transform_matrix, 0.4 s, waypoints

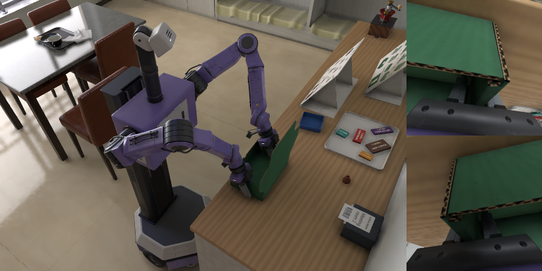R 477 27 24, 46 -1 -89, 4 100 1, 30. L 488 270 24, 46 -2 -89, 4 100 0, 30. Base. Camera 796 -718 1174, -42 57 -71, 84 54 -6
right matrix: -0.889 0.038 0.457 0.477 0.037 0.999 -0.012 0.027 -0.457 0.006 -0.889 0.024; gripper: 0.030
left matrix: -0.887 0.039 0.461 0.488 0.034 0.999 -0.020 0.270 -0.461 -0.003 -0.887 0.024; gripper: 0.030
base: 0.000 0.000 0.000

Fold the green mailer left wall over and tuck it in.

right matrix: -0.949 0.045 0.313 0.465 0.028 0.998 -0.060 0.030 -0.315 -0.048 -0.948 0.053
left matrix: -0.946 0.029 0.322 0.474 0.046 0.998 0.045 0.270 -0.321 0.058 -0.945 0.052
